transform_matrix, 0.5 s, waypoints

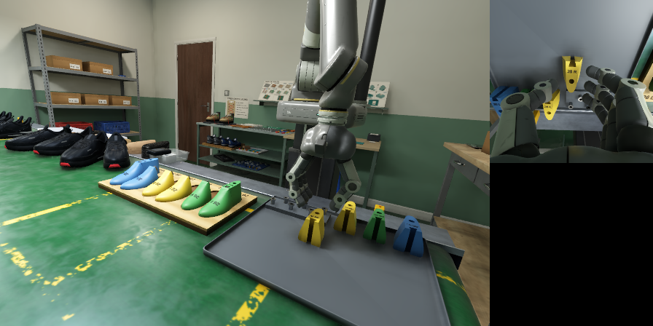R 449 210 109, 0 0 -100, 9 -100 0, 48, tips 0 -37 176, 30 34 178, 0 35 178, -30 34 178. Base. Camera 966 358 317, -78 -57 -26, -60 80 7
matrix: 0.996 0.086 -0.002 0.449 0.086 -0.996 0.000 0.210 -0.002 0.000 -1.000 0.109; gripper: 0.048; thumb: 0.000 -0.037 0.176; index: 0.030 0.034 0.178; middle: 0.000 0.035 0.178; ring: -0.030 0.034 0.178
base: 0.000 0.000 0.000

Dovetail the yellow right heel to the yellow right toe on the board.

matrix: 0.996 0.086 -0.002 0.449 0.086 -0.996 0.000 0.209 -0.002 0.000 -1.000 0.074; gripper: 0.033; thumb: 0.000 -0.029 0.176; index: 0.030 0.027 0.178; middle: 0.000 0.026 0.178; ring: -0.030 0.026 0.178
